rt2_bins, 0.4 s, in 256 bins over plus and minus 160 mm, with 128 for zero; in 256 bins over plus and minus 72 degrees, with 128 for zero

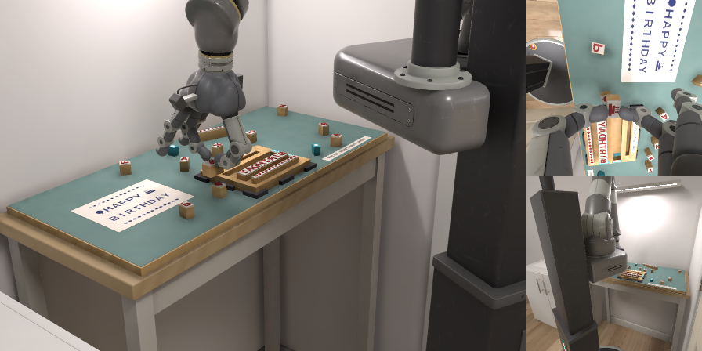R 381 279 943, 9 4 -99, 91 41 10, 14, tips 0 -21 158, 30 102 173, 0 17 160, -30 107 171. Base. Camera -675 661 1387, 84 -38 -39, -42 -91 -1

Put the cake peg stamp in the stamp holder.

0 160 89 125 129 127 131 254 128 128 128 128 124 130 128 128 128 128 125 130 128 128 128
